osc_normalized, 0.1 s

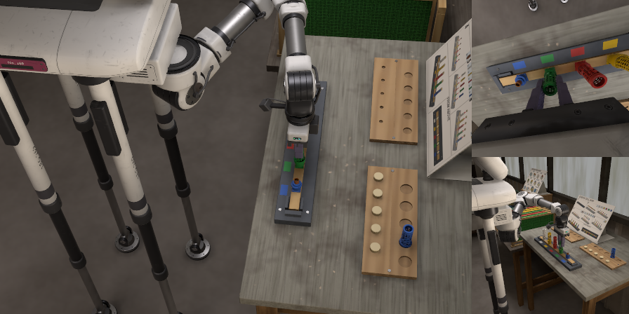R 548 -70 977, -1 0 -100, -2 100 0, 23. Base. Camera 683 -1177 2352, -16 60 -78, 98 17 -7

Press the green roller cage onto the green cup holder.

[-0.001, -0.003, 0.016, 0.000, 0.000, 0.000, 0.76, 0.000, 0.000, 0.000]
